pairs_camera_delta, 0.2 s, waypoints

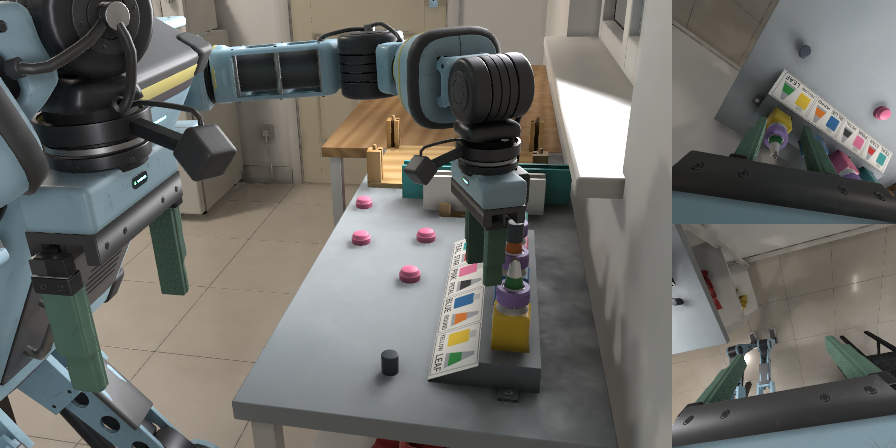R -142 68 466, 5 91 41, -23 41 -88, 110. L 174 47 778, 6 91 40, -15 -39 91, 48. Base. Camera 515, -5 -91 -41

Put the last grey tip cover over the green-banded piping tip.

R: position x=-1 y=+0 z=+1 | L: position x=-38 y=+29 z=+13 rotation rx=-1.9 ry=-36.3 rz=-15.1 | base forward=-1 left=+0 turn_left=+0.0
